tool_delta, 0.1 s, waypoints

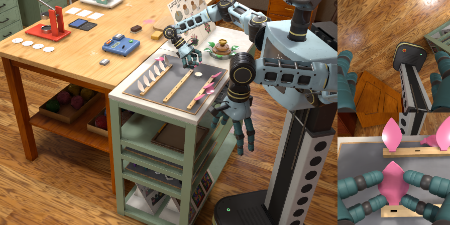R 178 997 1767, 65 69 -32, -44 1 -90, 22, tips 19 -20 109, 19 19 109, -19 18 108, -19 -18 108. L 203 729 896, 0 100 0, -48 0 88, 112, tips 19 66 131, 19 -66 131, -19 -66 131, -19 66 131. Base. Camera 1918, 2 59 81, 100 -3 0

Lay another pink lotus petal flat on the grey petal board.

R496499504500499500486t500502499i500496498m500498499r500502498 L500500500500500501500 B500501500
